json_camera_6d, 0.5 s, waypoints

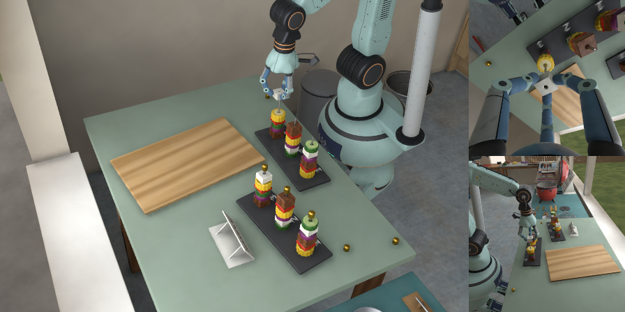R 136 -193 1470, -2 73 69, -57 56 -60, 29, tips 0 -24 146, 16 9 145, -21 13 146. Base. Camera 1054, 2 -73 -69
{"arm": {"position": [0.136, -0.193, 1.470], "rotation": [0.822, 0.404, -0.401, -0.569, 0.557, -0.605], "gripper": 0.029, "thumb": [0.000, -0.024, 0.146], "index": [0.016, 0.009, 0.145], "middle": [-0.021, 0.013, 0.146]}, "base": [0.000, 0.000, 0.000]}

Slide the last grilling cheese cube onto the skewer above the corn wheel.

{"arm": {"position": [0.141, -0.191, 1.472], "rotation": [0.822, 0.399, -0.406, -0.569, 0.561, -0.601], "gripper": 0.014, "thumb": [0.000, -0.016, 0.143], "index": [0.012, 0.005, 0.143], "middle": [-0.013, 0.005, 0.142]}, "base": [0.000, 0.000, 0.000]}
